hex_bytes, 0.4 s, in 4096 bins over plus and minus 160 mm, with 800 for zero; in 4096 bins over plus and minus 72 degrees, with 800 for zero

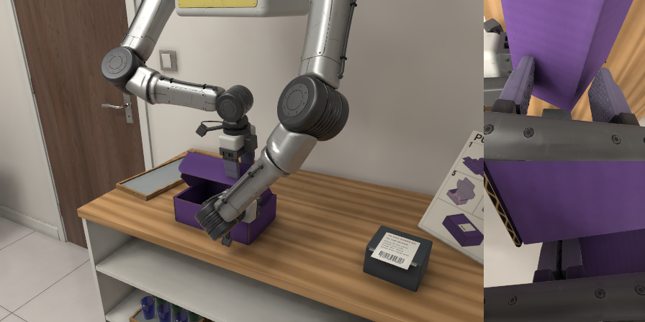R 27 458 863, 51 12 85, -86 -1 51, 2. L -8 385 887, 6 99 10, 54 -12 83, 60. Base. Camera 581, 0 38 92, 100 1 0

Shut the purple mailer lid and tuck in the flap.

8058037FD800800800BEA7FD7E97F98F87FC8025C1800800800
